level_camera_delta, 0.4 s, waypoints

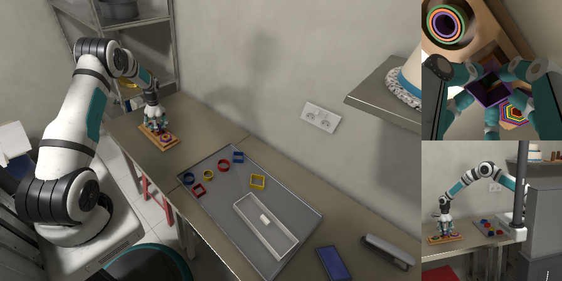R -275 728 870, 0 100 0, 69 0 -73, 39, tips 0 -28 147, 25 -8 146, 16 22 146, -16 22 146, -26 -9 146. Base. Camera 1595, 2 69 72, 100 -3 0

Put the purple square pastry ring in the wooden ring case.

R500510500500499500485t500505498i493500497m501494498r499496499l506502498 B500500500
